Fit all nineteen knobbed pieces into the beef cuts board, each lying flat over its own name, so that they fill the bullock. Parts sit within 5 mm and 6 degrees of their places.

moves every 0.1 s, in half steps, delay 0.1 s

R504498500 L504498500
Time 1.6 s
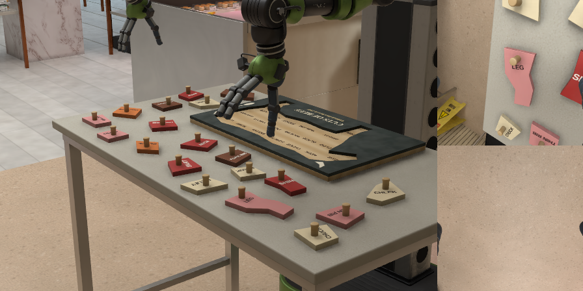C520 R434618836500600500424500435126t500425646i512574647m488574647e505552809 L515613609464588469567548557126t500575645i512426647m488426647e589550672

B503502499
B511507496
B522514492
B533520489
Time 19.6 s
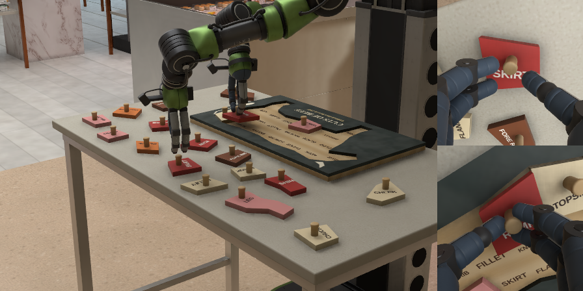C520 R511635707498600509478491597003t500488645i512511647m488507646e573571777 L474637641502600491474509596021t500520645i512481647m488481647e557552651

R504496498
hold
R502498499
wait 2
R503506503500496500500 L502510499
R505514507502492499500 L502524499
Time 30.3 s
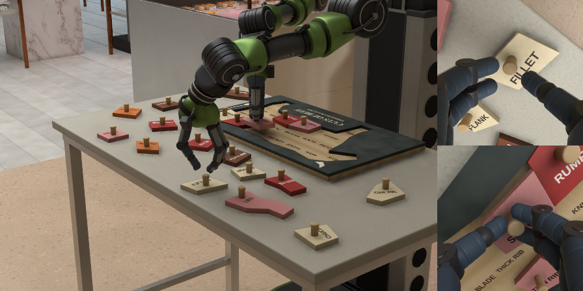C520 R522636693501600509508491599002t500490645i512509646m488510646e565571781 L490637609508600497409509542021t500519645i512482646m488481647e576563646

R502518499 L503536501t500497500i500504500m500505499
R500518500 L502526499t500496500
R498514501 L502514499i500505500m500506500
R496510502 L501504502t500496500i500505500m500504500
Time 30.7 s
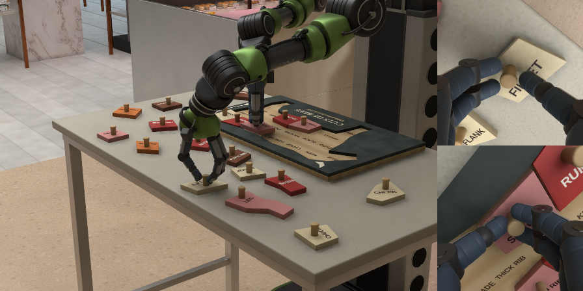C520 R522639693501599510507490599002t500490645i512509646m488510646e564572780 L491643609508600496410509542015t500516645i512484646m488485646e575562645

R496506502t500504499i500497499m500496499 L501500502t500496500i500505500m500504500
R499504503t500501500i500499500m500499500 L501496502t500496500i500505500m500505500
Rt500499500i500501500m500501500 L503490501t500496500i500505500m500505500
R501502502t500498500i500502500m500502500 L503468501t500501500i500505500m500499500
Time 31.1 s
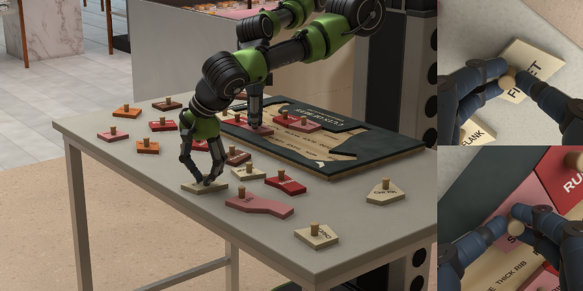C520 R521640693501599510507490599003t500490645i512510647m488511647e564572779 L490644609508600496410509542006t500513645i512490647m488489647e574562645

R501500502498500501500t500497500i500504500m500503500 L503444503i500505500m500499500
R501498502t500495500i500505500m500505500 L507426510500504500500t500497499i500502499m500503499
R503490501t500493500i500509500m500508500 L514422527500512500500t500492497i500502498m500506498
R503470501t500494500i500507500 L530436565499530498500t500493498i500500499
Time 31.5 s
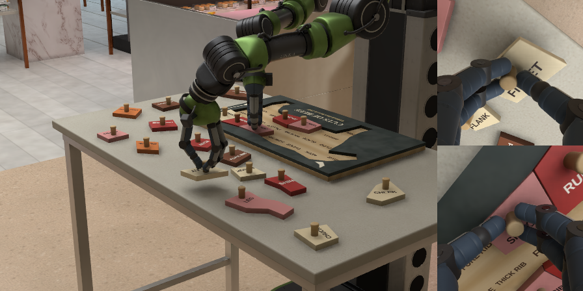C520 R521641693501600509507491599011t500486645i512513646m488514647e564572780 L491634610507600496410509543005t500513645i512492647m488489647e577563646

R501452502i500504500m500503500 L547458604499550498500t500494498i500502499
R487448506500498500500t500498500 L562480641499566498500i500503498
R469458513 L573492660502576499500t500495498i500504498m500506498
R427474527500494500500 L578498671502582499500
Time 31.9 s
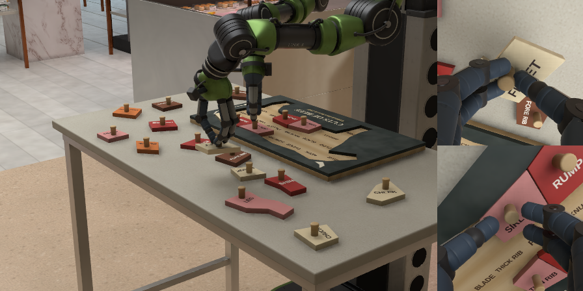C520 R520633693501600509506491599020t500481645i512519646m488519647e565571780 L499627629506600493427509568003t500511645i512492646m488490647e586569654

R387488540500492500500 L578500673502584499500i500502499
R350496551500488500500 L578502673502584499500
R332500559501486502500 L578502673501584497500
R322500561501486502500 L578502673501584497500
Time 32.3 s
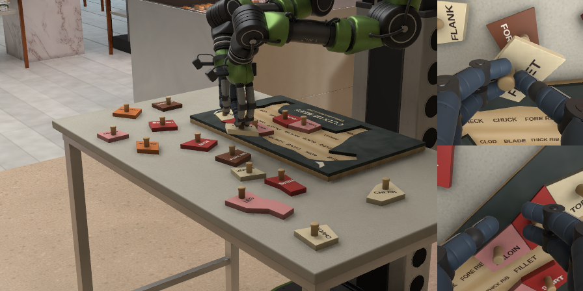C520 R499631701501600509501491600021t500481645i512519646m488519647e566573771 L513627659502600490470510595003t500511645i512492646m488490647e600573664

R322500563501486502500 L578502673501582497500
R338506559501488502500 L576504668502580499500
R365516551501490502500 L571508657502576499500
R410524534501492502500 L557524623504560498500
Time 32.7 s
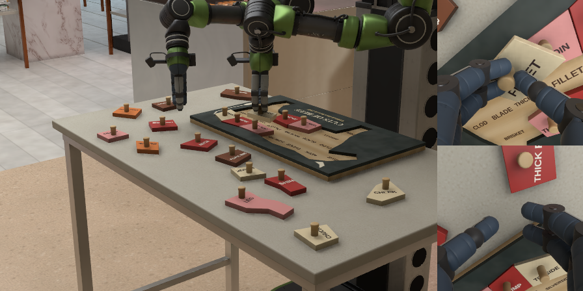C520 R469632711500600508493492599021t500481645i512519646m488519647e550575757 L526627688498599489519511598003t500511645i512492646m488490647e609575669

R450526519 L541540585504540498500
R481518506 L523544544504522498500
L510536519
L504522505
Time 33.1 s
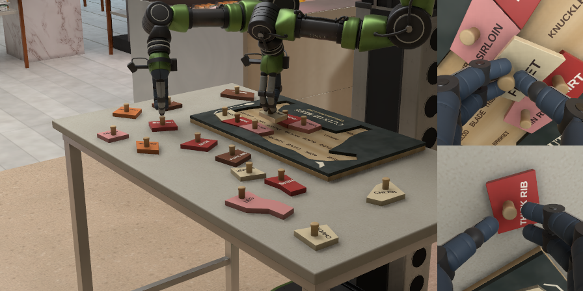C520 R459636715499600509490491599021t500481645i512519646m488519647e540574754 L533634703496600491542510590003t500511645i512492646m488490647e611575669

L503510501500500500500
hold
R503500501
hold
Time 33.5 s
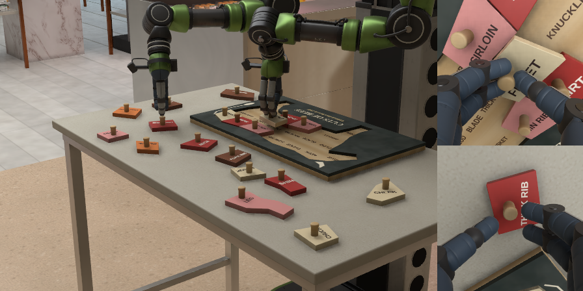C520 R459636715499600509490491599021t500481645i512519646m488519647e540574754 L533636703496600491542510590003t500511645i512492646m488490647e611575670

hold
hold
R504512500 L501500502499506494500
R504526500 L499500503497510488500
R504534500 L497502503497510488500
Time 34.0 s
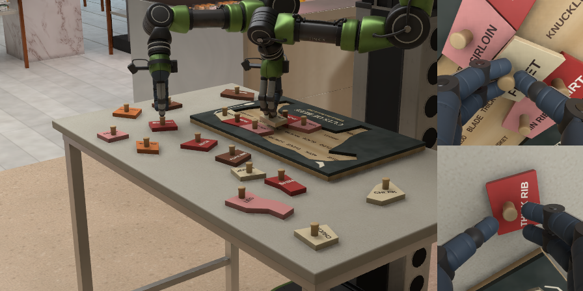C520 R459638715499600509490491599021t500481645i512519646m488519647e540574754 L533636703498600491544509589003t500511645i512492646m488490647e610575670

R503534501t500504500i500496500m500496500 L501506502
R503524501500500500500t500505500i500495500m500495500 L503512501
R503514501 L504516500i500501500m500507497
R502504499t500505500i500495500m500495500 L504516498
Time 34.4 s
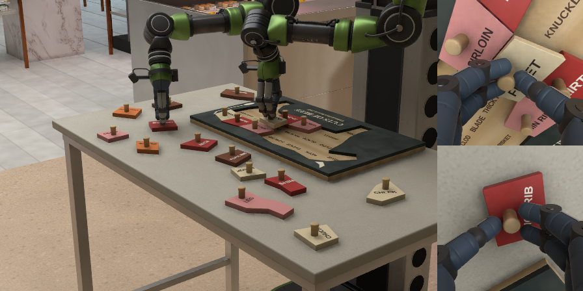C520 R460643715499600509490491599014t500484645i512515647m488515647e540574754 L532637703502599490547508588003t500511645i512493646m488490647e606574671

Rt500505500i500495500m500495500 L504514498
R502496499t500505500i500495500m500495500 L502510499
R502490499t500505500i500495500m500495500 L503506501t500496499m500505498
R503468501t500499500i500500499m500495500 L501504502t500499500i500501500m500502500
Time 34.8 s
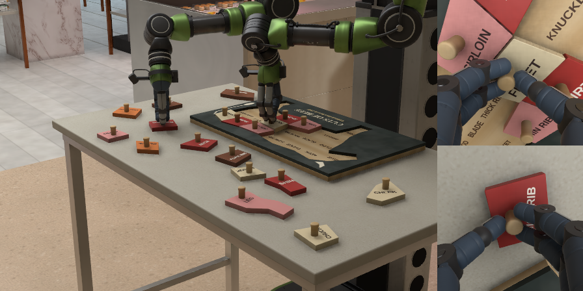C520 R460644715499600509490491599005t500488646i512511647m488511647e540574754 L533640703502599490547508588003t500511645i512492646m488490646e606574671

R503444501t500503499i500498499m500498499 L503504501t500501500i500499500m500499500
R506426499500494500500t500506497i500495498m500497498 Lt500502500i500497500m500498500
R512422497502486499500t500508497i500494498m500497498 L504500498498500501500t500504500i500496500m500497500
R523434492507464501500m500496498 L504496498t500505500i500495500m500496500
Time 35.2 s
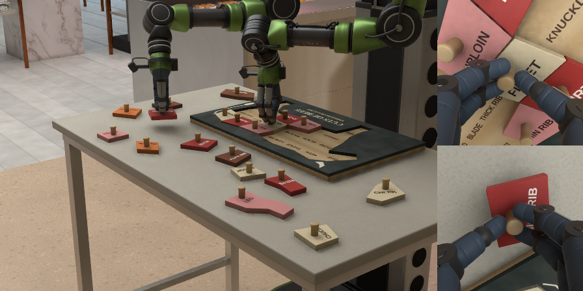C520 R460634715499600509488491599003t500489645i512511647m488509647e540574754 L532641704502599490547508588006t500513645i512491646m488488647e606574671

R536452487515440504500i500494498 L502490499t500506500i500490500m500493499
R549470481526416511500 L502470499499500503500i500492500
R559478479534404518500 L504452498496502506500i500495501m500496500
R565484479532396523500 L504450489485508515500
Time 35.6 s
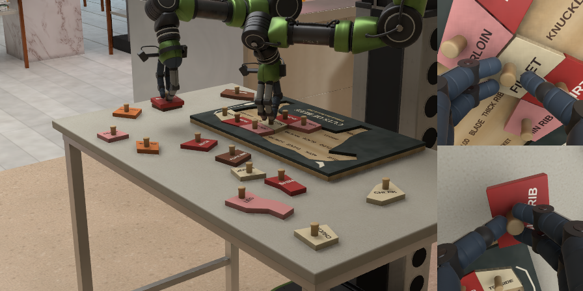C520 R466626713489598517453480586002t500490645i512510647m488509646e541574754 L532638703501599489547509588019t500519645i512482646m488482646e606574671

R567486480526394526500 L508460473472520525500
R567490484518394523500 L508478438468544531500
R564492486510396519500 L509490398471570530500
R559494486506398513500 L507498369482588523500
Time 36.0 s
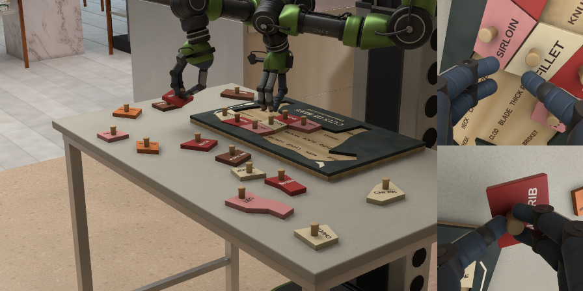C520 R476624709462591516416459537002t500490645i512510647m488509646e550575757 L533631696483595476558530575021t500519645i512482647m488481647e612575669

R555496485502402510500 L505500354490594517500
R553496486499406509500 L505500350496596511500
R551496487499410507500 L506500352497596508500
R550498490498412505500 L507500353496596506500
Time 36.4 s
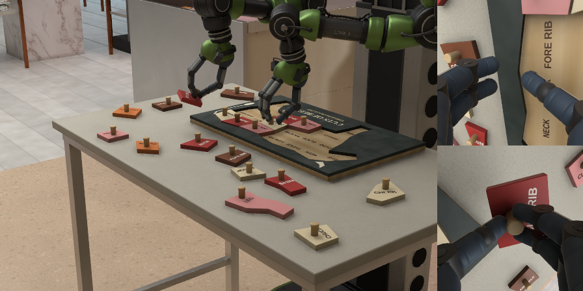C520 R486623706454588491413453483002t500490645i512510647m488509646e559574765 L532631671461591488586541531021t500519645i512482647m488481647e624574667

R548498490499412503500 L504500352496596502500
R548498490498410501500 L502500351496596495500
R548498486500406500500 L499500346493600490500
R550500485500402500500 L501500339492602486500
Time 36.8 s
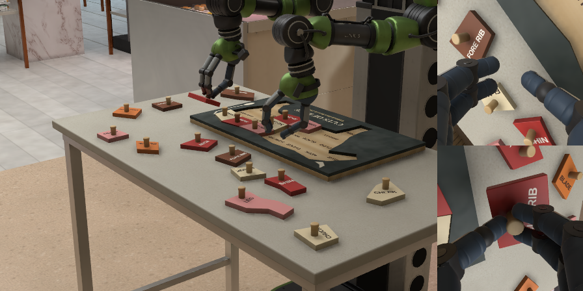C520 R494623704464587467436451441002t500490645i512510647m488509646e565573770 L533631645460591511588541477021t500519645i512482647m488481647e623575670

R551500482504398498500 L502506347486598482500
R554502483507396497500 L502514362480588478500
R556502483512394497500 L500524404471564473500
R558502482513394499500 L498526444463538470500
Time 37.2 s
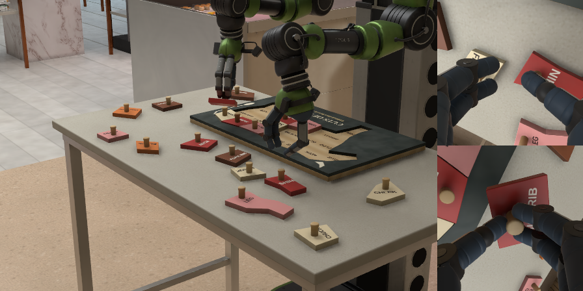C520 R504623700490589455482454413002t500490645i512510647m488509646e566573772 L533633620481596522564529429021t500519645i512482647m488481647e609574664

R557502480513392501500 L498520479469518478500
R557504480515392504500 L498510494
R557506480519392509500
R558508477522394517500
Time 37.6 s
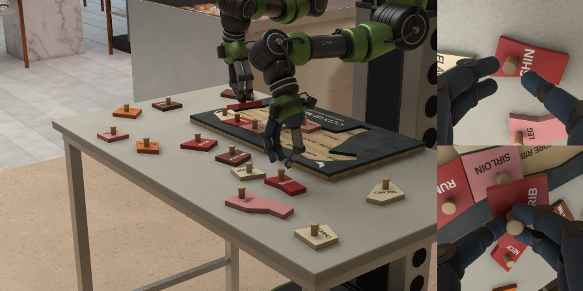C520 R514624697517592466541462417002t500490645i512510647m488509646e562573772 L533636615494600508557510419021t500519645i512482647m488481647e604574662

R560508477523394523500
R562510478522394530500
R563510480515394530500
R561508480508394525500 L501498502
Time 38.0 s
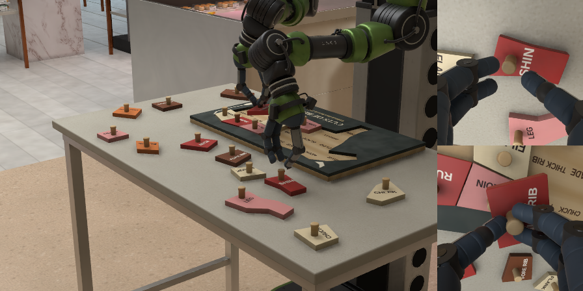C520 R525626693517598492588481457002t500490645i512510647m488509646e557574772 L533637615494600508558510419021t500519645i512482647m488481647e604574662

R559504481502394514500
R559502481499394507500
R558502484498398501500
R554504483498404501500
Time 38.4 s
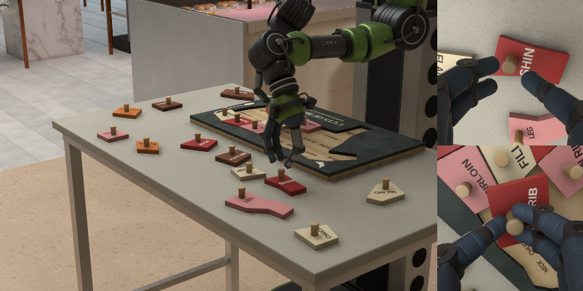C520 R535627689509600502597491521002t500490645i512510647m488509646e554573777 L533636615494600508558510419021t500519645i512482647m488481647e604574662

R543518488499424498500
R531536491499446498500
R518542497499470498500
R508538499
